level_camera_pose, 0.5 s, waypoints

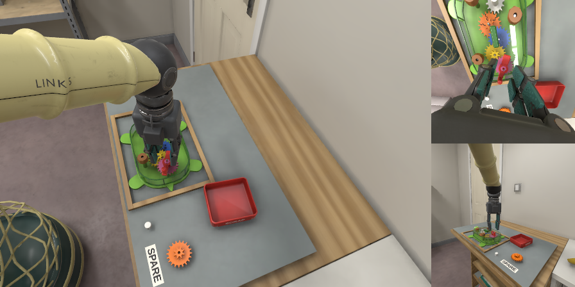R -87 482 318, 0 100 0, 100 0 -9, 33. Camera 594, 5 81 58, 100 -6 0
R478620330500600500600500491033

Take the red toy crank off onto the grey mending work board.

R478628330501600500600499492033
